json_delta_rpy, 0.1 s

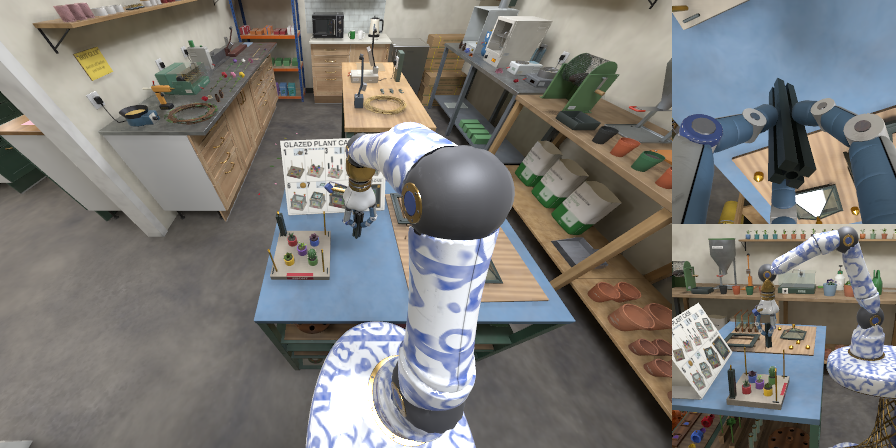R 488 83 1081, 2 -4 -100, 63 -77 4, 16, tips 0 -14 146, 15 7 147, -16 9 147. Base. Head 0 49. Camera 19 151 1605, 66 0 -75, 0 -100 0

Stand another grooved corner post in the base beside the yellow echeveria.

{"arm": {"position": {"x": -7.0, "y": 20.8, "z": 5.1}, "rotation": {"roll": -0.1, "pitch": -0.1, "yaw": 4.6}, "grip": 0.01}}
